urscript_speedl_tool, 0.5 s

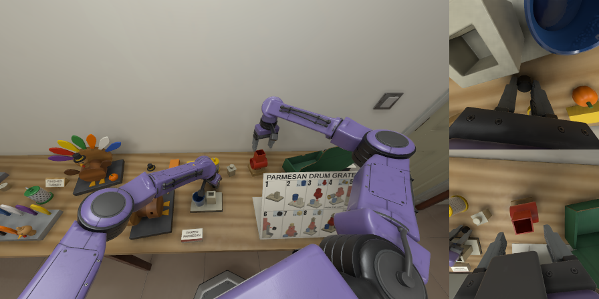R 183 505 526, 0 100 0, 97 0 25, 72. L -54 679 423, 13 97 23, -87 0 50, 27. Base. Camera 1548, 0 71 71, 100 0 0

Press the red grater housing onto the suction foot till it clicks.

speedl(in_tool([0.001, -0.002, 0.068, 0.00, 0.00, 0.00]), a=5) # right
rq_move(59) # right
speedl(in_tool([0.000, 0.000, 0.000, 0.00, 0.00, 0.00]), a=5) # left
rq_move(193) # left
set_base([0.000, 0.000, 0.000])
